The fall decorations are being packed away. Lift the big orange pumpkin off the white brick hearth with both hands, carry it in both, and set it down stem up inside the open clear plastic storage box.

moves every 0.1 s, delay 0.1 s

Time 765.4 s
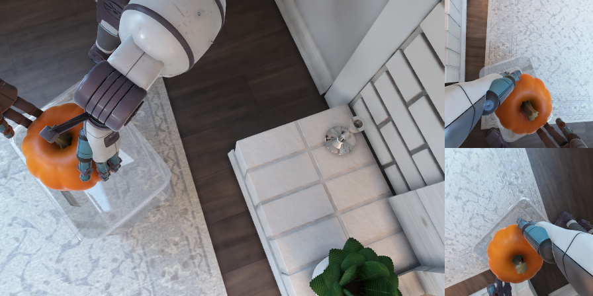C573 R406672308569553451462584539036t573628591i538677620m506690626e320581412 L420672310424551540470418548036t572372592i538320616m506311626e511621402

R517507491m500471523e520527520 L482510512i497534527m503510511e488519499
R517514491e522533520 L482518512e490528498
R518519490e522535517 L482523511506505510500e490533498
R518524490i498481517e523537516 L482527511m503509509e489534499
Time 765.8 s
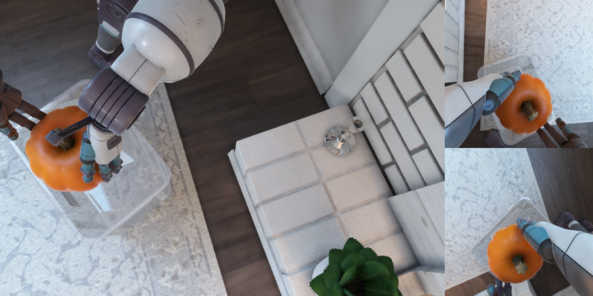C573 R406678308569554452462584539035t573628591i538677620m506689626e325588416 L420678310424551541470417548036t572372592i538321617m506311627e511626402

R518523490e521534513 L483525512m503510510e490532499
R518518490493501490500e517529511 L483520512m503509509e491530498
R518514490e514526509 L483517511e491529497
R518514490e514526509 L482518511e491529497
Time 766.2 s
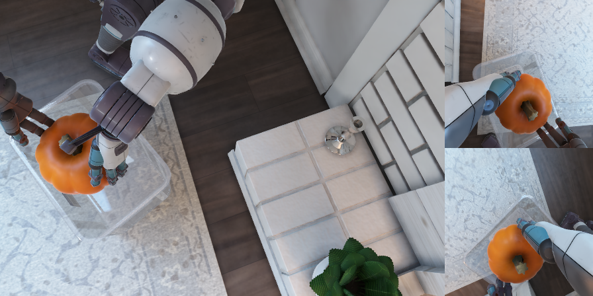C573 R406689308569554451462584539036t573628591i538677620m506689626e331599420 L420689310423550540471417547036t572372592i538320616m506311626e512638402

R518516491m501472523e514526509 L483519512e491529497
R519515491e514526508 L484518511e492529498
R519516490e514526508 L484518511m503509509e492529498
R519515490e514526507 L483517511e492528497
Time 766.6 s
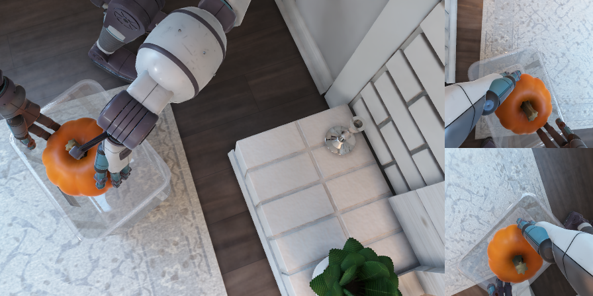C573 R406697308569554451462584539035t573628591i538677620m506689626e334607422 L420698310423550540471417547036t572372592i538320616m506311626e513648401

R518516490e514526508 L483517511e491528498
R518515490i498481517e515526508 L483516511505506508500m503509508e491527498
R518512490e514524509 L483513512e485530501
R518505490e512519509 L483507511e478528505
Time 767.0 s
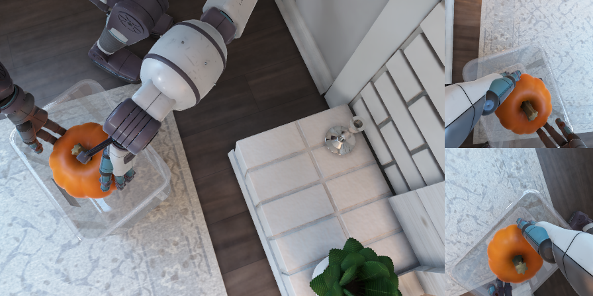C573 R406706308569554451462584539035t573628591i538677620m506689626e337615423 L420706310424551540470417548036t572372592i538320616m506311626e514658400

Re510513508 Le479518505
L483499511i497534528
Ri497482516 Lm503509509
hold
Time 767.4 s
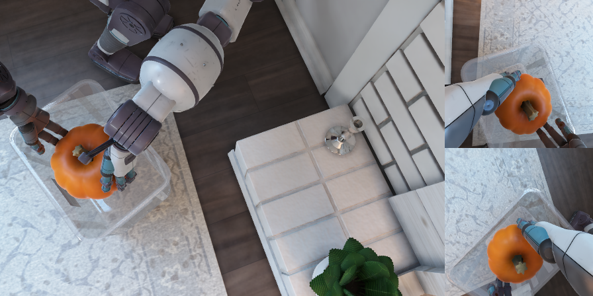C573 R406707308569553451462584539035t573628591i538677620m506689626e339619424 L420707309424551540470417548036t572372592i538320616m506311626e511665402

Lm503509510
R518501491m500472524e505506504 L484503513
R519511493e499503496 L485513514
R520522494493500490500e494502489 L485525515
R520532493e490503480 L485536515
